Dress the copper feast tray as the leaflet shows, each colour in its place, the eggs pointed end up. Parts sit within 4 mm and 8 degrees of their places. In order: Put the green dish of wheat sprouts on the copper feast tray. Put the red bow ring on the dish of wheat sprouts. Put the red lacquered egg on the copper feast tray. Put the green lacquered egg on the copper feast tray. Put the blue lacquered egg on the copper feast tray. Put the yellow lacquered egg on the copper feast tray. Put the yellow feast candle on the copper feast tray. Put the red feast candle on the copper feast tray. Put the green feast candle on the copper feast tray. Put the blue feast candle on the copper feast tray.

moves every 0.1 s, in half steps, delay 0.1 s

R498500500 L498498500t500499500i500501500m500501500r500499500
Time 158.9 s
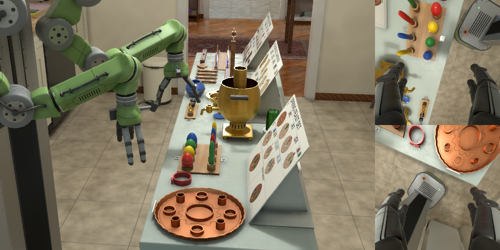C523 R458664590503600506532505405126t518426647i518574647m482574647r482426647e384620563 L492664691506600495401505491126t518574647i518426647m482426647r482574647e422620659

R495500490500508500500 L506496506500500496500t500494500i500506500m500506500r500494500
R488498473500520500500 L519492515503500492500t500488500i500512500m500512500r500488500
R477498448500528500500 L536482526503500490500t500489500i500512500m500512500r500488500
R469500424500530500500 L554472538503502488500t500491500i500511500m500511500r500489500
R462500409500530500500 L563460544503500488500t500494500i500511500m500511500r500489500
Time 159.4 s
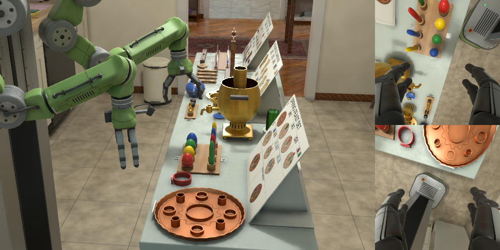C523 R454664582504600506517505402126t518426647i518574647m482574647r482426647e380620563 L498662696511599496401511491108t518562647i518438647m482438647r482562647e425620661

R460500403498530500500 L567448547505500488500t500495500i500510500m500510500r500490500
R464500409498528500500 L559432540507500486500t500495500i500504500m500504500r500496500
R467500422498526502500 L548418529507500484500t500493500i500504500m500504500r500496500
R474500440498524502500 L529410512509500485500t500500501i500506500m500506500r500494500
R483500457498524500500 L508406497509500485500t500489500i500525498m500525498r500475498
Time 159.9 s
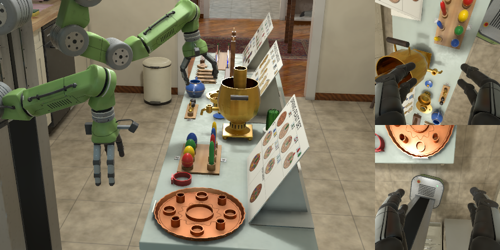C523 R445664559505600505490506401126t518426647i518574647m482574647r482426647e368619566 L515645706523597501403523492088t518553647i518448647m482448647r482552647e439614669

R490500473498518500500 L489416483509498487500t500499500i500501500m500501500r500499500
L478432476509498489500t500492499i500506500m500506500r500494500e477490484
R496500498 L478452476509500491500t500502499i500488500m500488500r500512500e475500484
L481468483507500490500e477506484
Re500500500 L487484489504500494500e485508491
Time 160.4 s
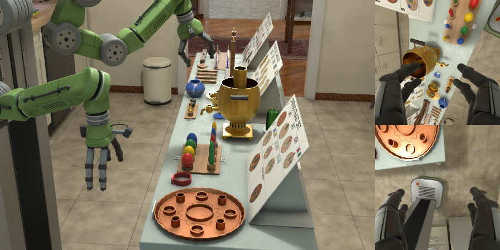C523 R443664554506600504480505402126t518426647i518574647m482574647r482426647e367619568 L512626702534594510406534494076t518548647i518456647m482456647r482544647e435610666

L494494496502500498500
hold
Li500499500m500499500r500501500
hold
B502502500
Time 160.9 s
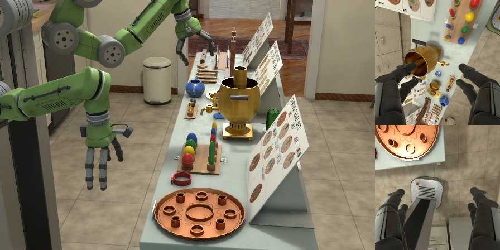C523 R444664554506600504480505402126t518426647i518574647m482574647r482426647e367619568 L511625701535593511407536494083t518550646i518451646m482451646r482549646e433611665

B508509500
B517518500
B526526500
B532533499
B538539499
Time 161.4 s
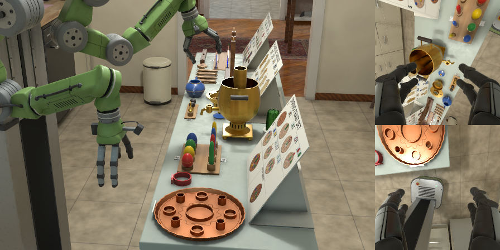C523 R453664559506600504480505402126t518426647i518574647m482574647r482426647e375619572 L520624706536593511407537494083t518550646i518450646m482450646r482550646e442611669

B542543499
B544546500
B545546500
B544545499
B541542499
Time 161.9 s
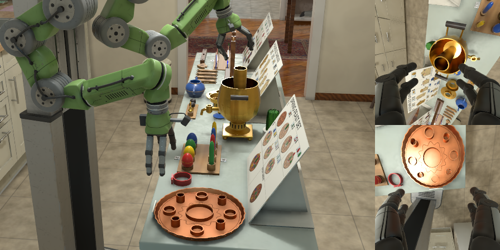C523 R484664575506600504480505402126t518426647i518574647m482574647r482426647e404619587 L552625721535593511407536494083t518550646i518450646m482450646r482550646e471611684

B536538500
B531532500
B524525499
B517517500
B508509500
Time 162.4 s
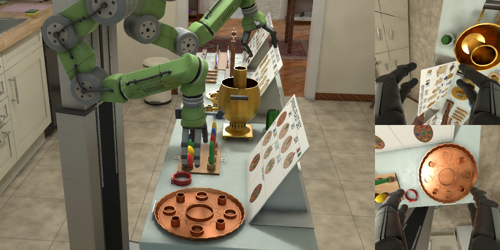C523 R507664586505600504480505402126t518426647i518574647m482574647r482426647e428619599 L575626733535593511407536495083t518550646i518450646m482450646r482550646e495611696

hold
hold
hold
hold
hold
